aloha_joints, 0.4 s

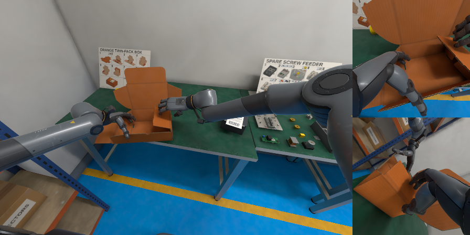R joints 103 32 -124 83 58 27 19, 627 131 911, 37 42 -83, -21 91 36, 61, tips 17 9 123, 27 88 124, 6 84 125, -16 84 121. L joints 3 85 -19 120 69 -40 68, 537 311 864, 0 -54 -84, -94 -28 18, 96, tips 19 28 114, 30 -116 116, 6 -117 117, -21 -135 100. Torso joints 593. Base. Head 9 43. Camera 131 13 1354, 72 12 -68, 16 -99 0
[0.050, 1.481, -0.334, 2.100, 1.208, -0.706, 1.179, 1.00, 0.019, 0.028, 0.114, 0.030, -0.116, 0.116, 0.006, -0.117, 0.117, -0.021, -0.135, 0.100, 1.796, 0.557, -2.167, 1.448, 1.004, 0.465, 0.329, 0.63, 0.017, 0.009, 0.123, 0.027, 0.088, 0.124, 0.006, 0.084, 0.125, -0.016, 0.084, 0.121, 0.593, 0.000, 0.000, 0.000, 0.159, 0.750]

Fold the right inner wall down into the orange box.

[0.058, 1.468, -0.344, 2.085, 1.231, -0.704, 1.156, 1.00, 0.017, 0.026, 0.114, 0.030, -0.117, 0.116, 0.006, -0.119, 0.117, -0.021, -0.129, 0.105, 1.705, 0.550, -2.105, 1.424, 1.017, 0.426, 0.230, 0.62, 0.017, 0.010, 0.124, 0.027, 0.085, 0.125, 0.006, 0.084, 0.125, -0.016, 0.084, 0.121, 0.593, 0.000, 0.000, 0.000, 0.162, 0.749]
